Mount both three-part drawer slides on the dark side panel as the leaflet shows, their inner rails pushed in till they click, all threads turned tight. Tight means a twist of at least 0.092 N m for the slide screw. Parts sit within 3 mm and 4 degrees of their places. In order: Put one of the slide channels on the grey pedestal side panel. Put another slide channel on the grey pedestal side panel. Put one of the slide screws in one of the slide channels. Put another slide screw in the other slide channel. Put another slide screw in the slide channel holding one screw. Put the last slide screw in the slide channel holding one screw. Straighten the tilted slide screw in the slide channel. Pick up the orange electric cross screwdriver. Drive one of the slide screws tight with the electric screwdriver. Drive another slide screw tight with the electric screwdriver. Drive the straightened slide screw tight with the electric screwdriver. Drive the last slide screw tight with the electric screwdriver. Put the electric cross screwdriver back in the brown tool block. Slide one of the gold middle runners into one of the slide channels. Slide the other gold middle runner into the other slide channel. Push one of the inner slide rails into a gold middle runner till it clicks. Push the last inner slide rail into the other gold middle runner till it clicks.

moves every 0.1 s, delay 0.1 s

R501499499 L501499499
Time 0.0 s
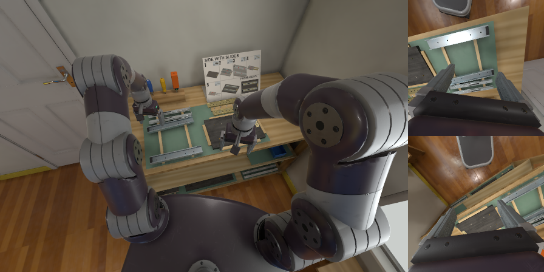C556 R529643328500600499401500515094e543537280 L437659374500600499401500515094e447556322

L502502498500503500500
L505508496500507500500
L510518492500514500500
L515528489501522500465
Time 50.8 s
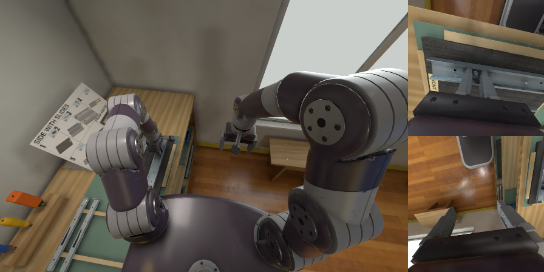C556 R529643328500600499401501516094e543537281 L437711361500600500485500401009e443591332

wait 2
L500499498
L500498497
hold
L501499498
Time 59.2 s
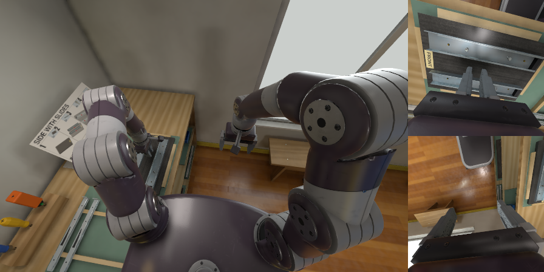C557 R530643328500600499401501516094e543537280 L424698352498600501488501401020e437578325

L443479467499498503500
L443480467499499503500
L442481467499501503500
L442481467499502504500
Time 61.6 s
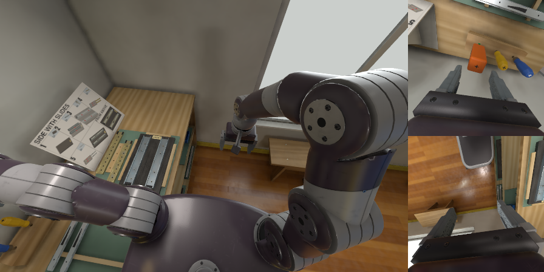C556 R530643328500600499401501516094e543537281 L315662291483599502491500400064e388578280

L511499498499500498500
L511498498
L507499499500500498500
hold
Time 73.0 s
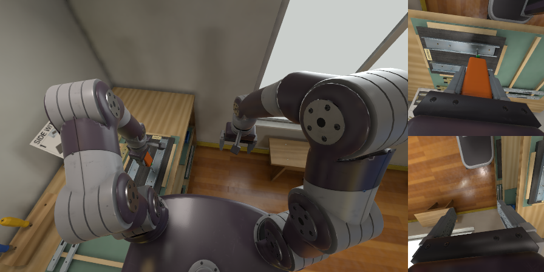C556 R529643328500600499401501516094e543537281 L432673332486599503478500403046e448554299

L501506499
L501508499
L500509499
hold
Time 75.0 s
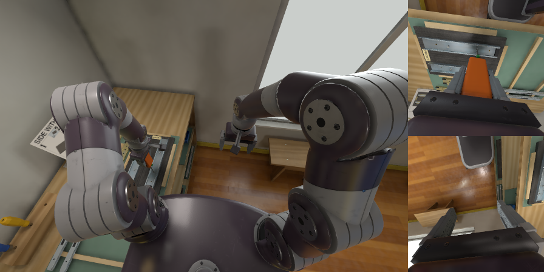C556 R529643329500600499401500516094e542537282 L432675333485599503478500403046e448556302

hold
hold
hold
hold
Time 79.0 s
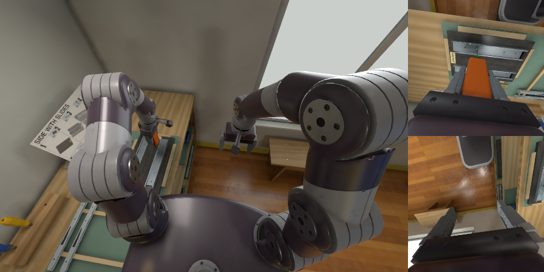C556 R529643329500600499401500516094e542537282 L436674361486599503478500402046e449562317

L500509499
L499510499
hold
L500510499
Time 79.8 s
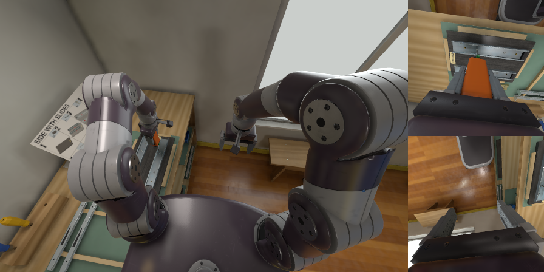C556 R529643329500600499401500516094e542537282 L436674361486599503478500402046e450563318

L500510499
L500510499
hold
L499509499
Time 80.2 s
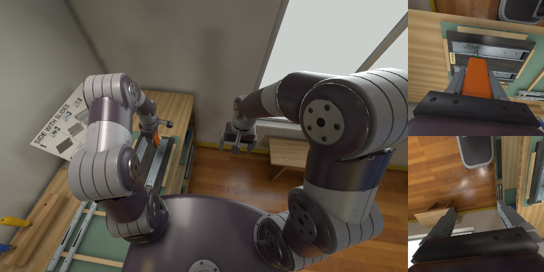C556 R529643329500600499401500516094e542537282 L436675361486599503478500402046e450563318

hold
L500509499
L500510499
hold
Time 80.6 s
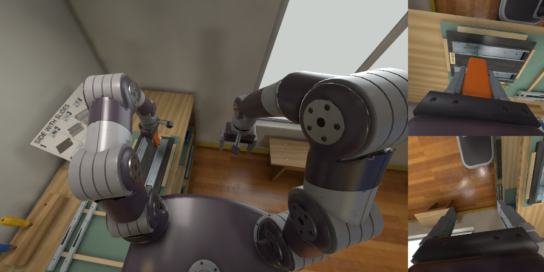C556 R529643329500600499401500516094e542537282 L436675361486599503478500402046e449563318

hold
hold
hold
hold
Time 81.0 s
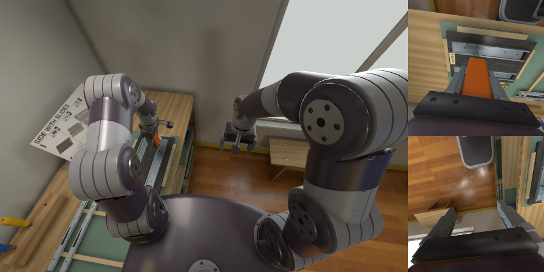C556 R529643329500600499401500516094e542537282 L436676361486599503478500402046e450564318

hold
hold
hold
hold
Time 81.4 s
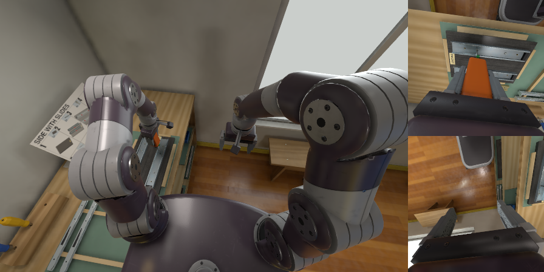C556 R529643329500600499401500516094e542537281 L436676361486599503478500402046e450564318

hold
hold
L500504499500499500500
L500502499500497500500
L500499499500496500500
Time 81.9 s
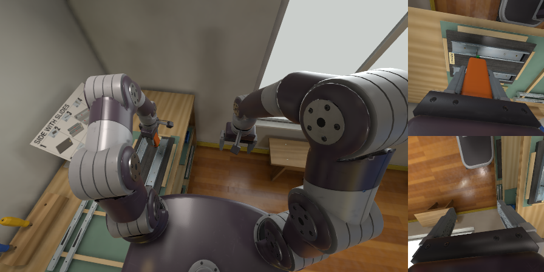C556 R529643329500600499401500516094e542537281 L436676361486599502481500402046e450564318

L500495498501496500500
L500490498
L499485499
L491485500
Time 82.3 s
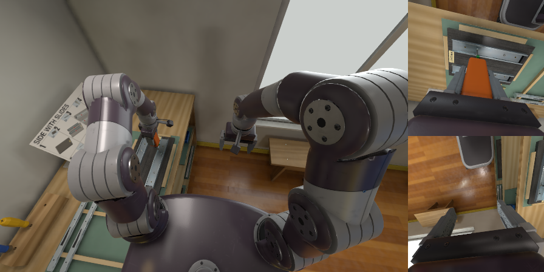C557 R530643328500600499401501516094e543537280 L436675360486599502486500401046e450563316

L480487501500501500500
L464493504500503500500
L452497506500505501500
L452499505500504501500
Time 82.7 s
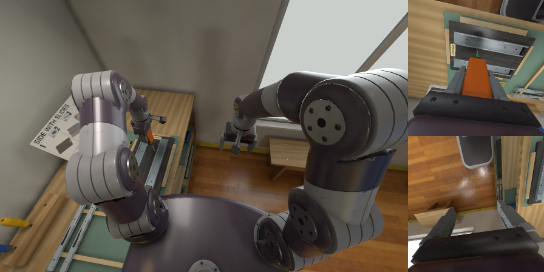C556 R529643328500600499401500516094e542537281 L427670362487599503483501401046e445561315

L458499505500503501500
L471499503500503501500
L484499501
L494498499
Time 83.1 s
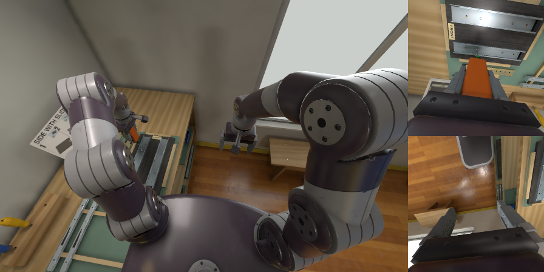C557 R530643328500600499401501516094e543537280 L410671364487599503478500402046e436564317

hold
hold
hold
hold
L502500500
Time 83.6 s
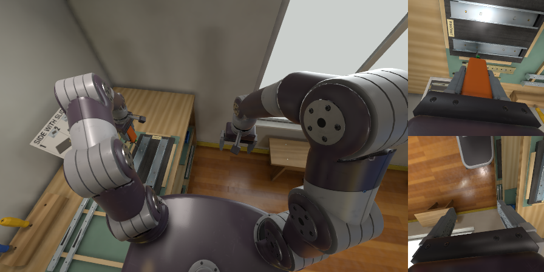C557 R530643328500600499401501516094e543537281 L407671364487599503478500403046e435564317

L504501500
L505501499
L505500499
L504500499
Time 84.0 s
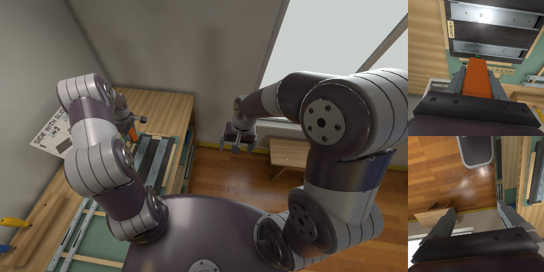C557 R530643328500600499401501516094e543537280 L409672365487599503478500403046e436565318

L502501499
L501503499
L501505499
L501505499
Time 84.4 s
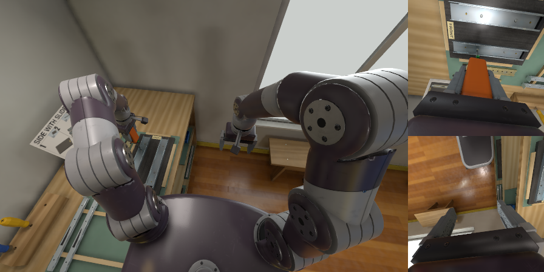C556 R530643328500600499401501516094e543537281 L409673365487599503478500403046e436566318

L501506499
L500508499
L500509499
hold
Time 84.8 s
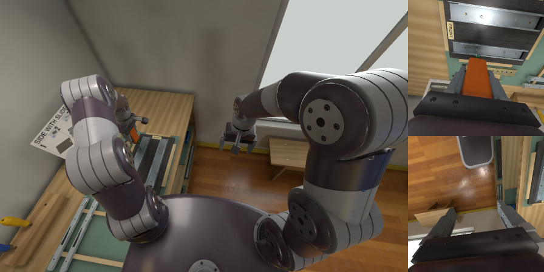C556 R529643329500600499401500516094e542537282 L409674366486599503478500403046e435567320

L500509499
L500510499
hold
L500510499
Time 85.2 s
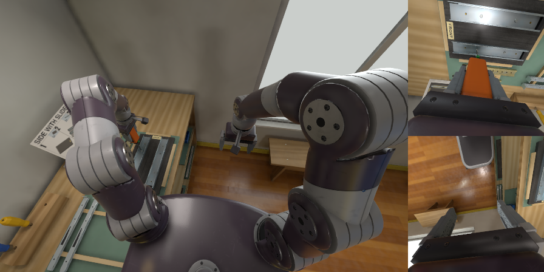C556 R529643329500600499401500516094e542537282 L409674366486599503478500403046e435567320

L500510499
L500510499
L500510499
hold
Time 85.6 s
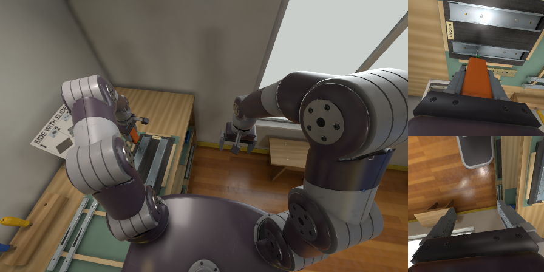C556 R529643329500600499401500516094e542537282 L409675366486599503478500403046e435567320

L500510499
L500510499
hold
L500510499
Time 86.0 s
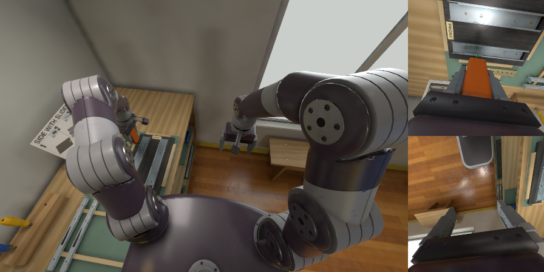C556 R529643329500600499401500516094e542537282 L409675366486599503478500403046e435567321

L500510499
L500510499
hold
hold
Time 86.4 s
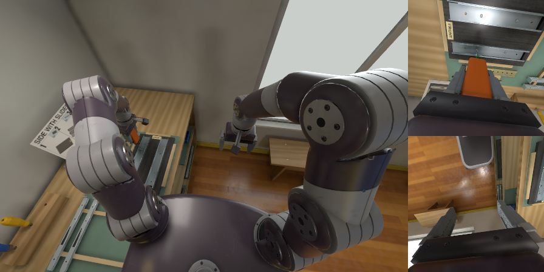C556 R529643329500600499401500516094e542537282 L409676366486599503478500403046e434568321

L500509499
hold
hold
hold
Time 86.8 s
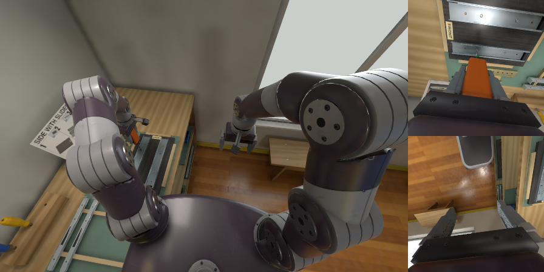C556 R529643329500600499401500516094e542537281 L409676366486599503478500403046e435568321

hold
hold
hold
hold
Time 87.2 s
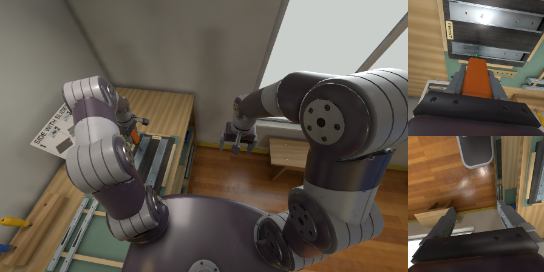C556 R529643329500600499401500516094e542537281 L409676365486599502479500402046e435568321

hold
hold
L500504498501499500500
L500502498501496500500
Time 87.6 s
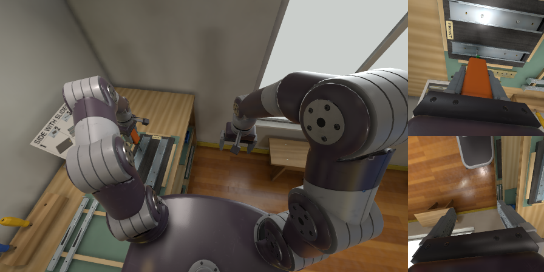C556 R529643329500600499401500516094e542537281 L409676365486599502480500402046e435568321

L500499499500495500500
L501495499500496500500
L501489499
L500483497
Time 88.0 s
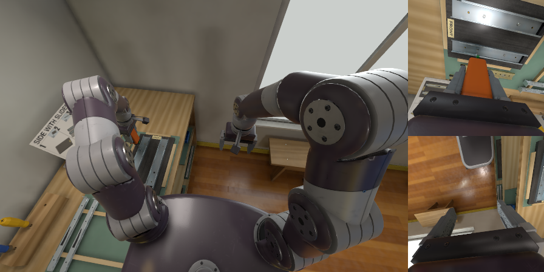C557 R530643328500600499401501516094e543537280 L409675365486599502486500401046e435568319

L492483490
L481487481
L468491471
L458495463500501501500
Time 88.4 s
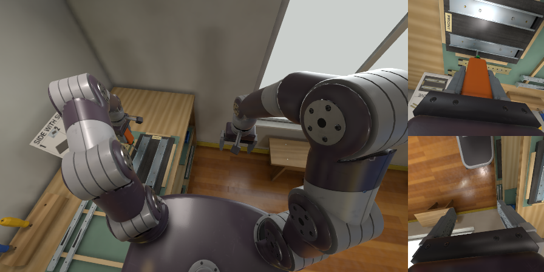C557 R529643328500600499401500516094e543536280 L403670359487599502485500401046e434563315

L452496458
L450495455499501501500
L450495454499502501500
L450495456
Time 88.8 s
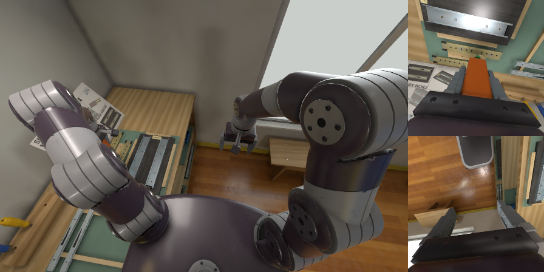C556 R530643328500600499401501516094e543537281 L382669342487599503483501401046e424561306

L449495457499501501500
L448494457499502501500
L449494456
L449494456500502501500
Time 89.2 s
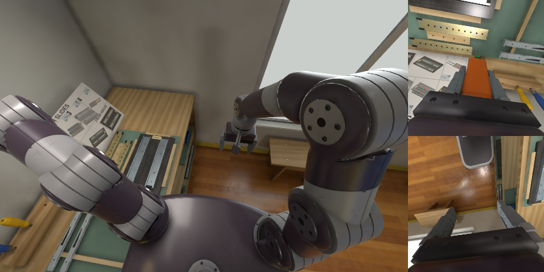C556 R530643328500600499401500516094e543537281 L360667324487599503481501402046e412562297

L448494457
L447494458499502501500
L447495459
L447496462
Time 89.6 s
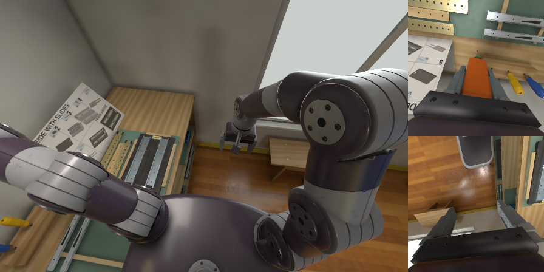C556 R530643328500600499401500516094e543537281 L337665306488599503478501402046e400567288

L452496468
L461497474
L473498482
L484498489
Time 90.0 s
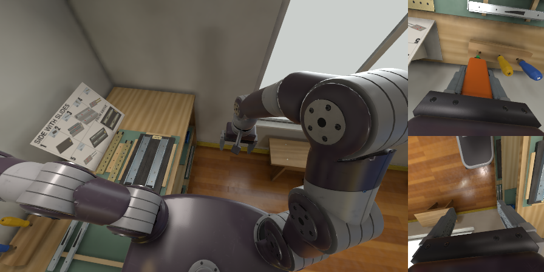C556 R530642328500600499401501516094e544537281 L318665293488599503478500402046e389579281

L493497495
L499498499500501501500
hold
L501498500
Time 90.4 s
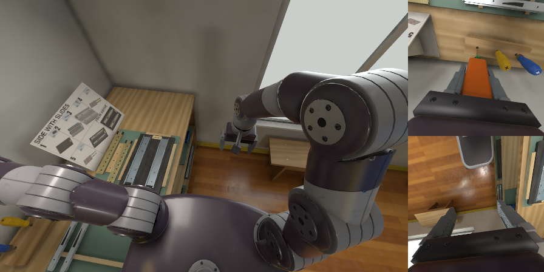C556 R530643328500600499401501516094e543537281 L315665291487599503477500403046e386582279

L501498499
L503500499
L506503499
L505506500
L503508500
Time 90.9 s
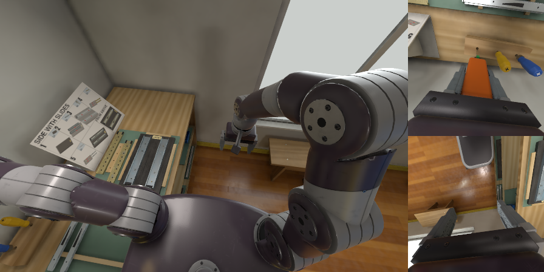C556 R530643328500600499401501516094e544537281 L316666291486599503477500403046e387582279

L502511499
L501513499
L501519499
L501523500
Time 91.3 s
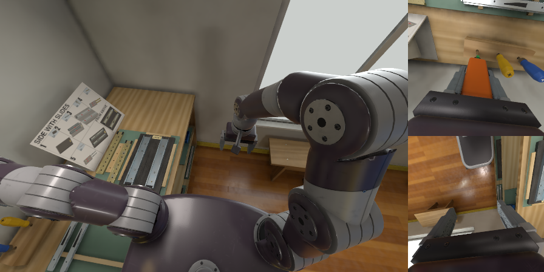C556 R530643328500600499401501516094e543537281 L316672291487599503477500403046e386585279

L501521500
L502516500
L501511499
L501506499
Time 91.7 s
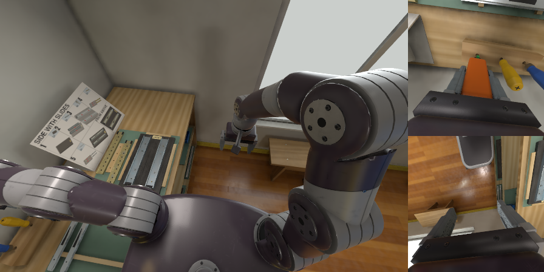C556 R530643328500600499401501516094e544537281 L316682291487599503477500403046e384591280

L501502499
hold
hold
hold
hold
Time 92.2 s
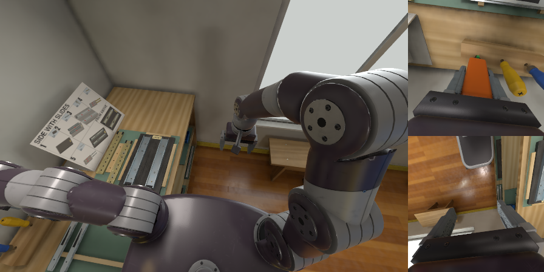C556 R530643328500600499401501516094e543537281 L316684291487599503477500403046e384593280

L502497500
hold
hold
hold
L502499500500500500520
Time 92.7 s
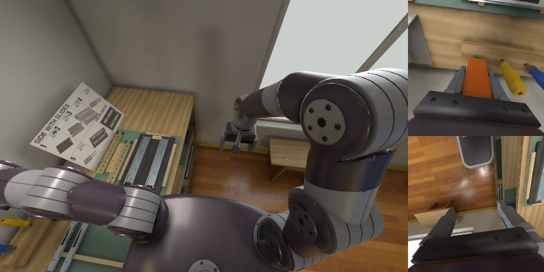C556 R530643328500600499401501516094e543537281 L316684291486599503477500403046e384592280

hold
hold
L501499499
L501496499
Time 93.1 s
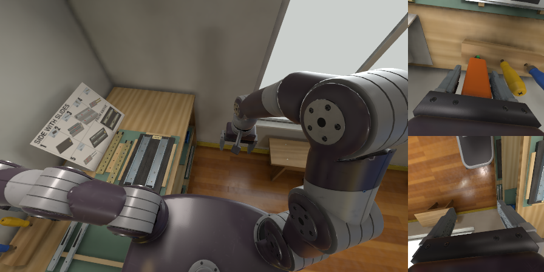C556 R530643328500600499401501516094e543537281 L316684291486599503477500403066e384592280

L502491499
L504482499
L506471499
L507463499
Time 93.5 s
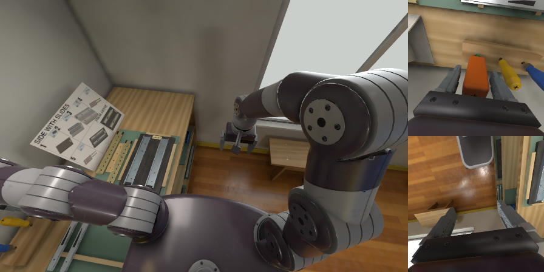C556 R530643328501600499401501516094e543537281 L317678291486599503477500403066e385589279

L507460498
L512464501500502499500
L523473505499506498500
L534489513499512498500
